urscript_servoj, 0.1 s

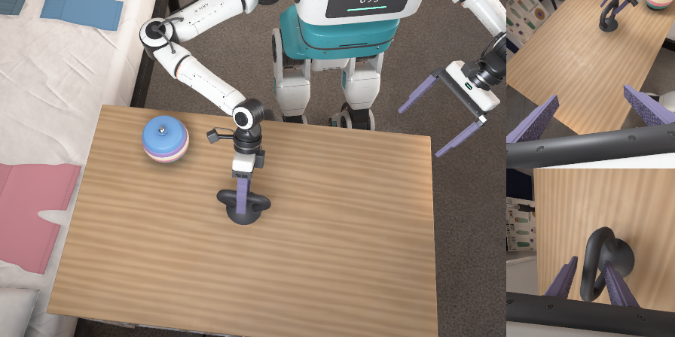R joints 76 68 -80 114 -127 72 156, 548 -358 80, 55 -13 -82, -79 23 -57, 51. L joints 67 35 -35 113 -96 100 2, 465 89 241, 25 -52 -82, -90 -44 0, 128. Torso joints 305. Camera 920 -370 1229, -37 4 -93, 11 99 0
servoj([1.3258, 1.1952, -1.4031, 1.9856, -2.2097, 1.2488, 2.7236]) # right
rq_move(153) # right
servoj([1.1660, 0.6125, -0.6035, 1.9643, -1.6693, 1.7392, 0.0273]) # left
rq_move(0) # left
set_torso([0.305])

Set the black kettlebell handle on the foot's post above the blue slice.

servoj([1.3248, 1.1952, -1.4030, 1.9856, -2.2112, 1.2477, 2.7243]) # right
rq_move(233) # right
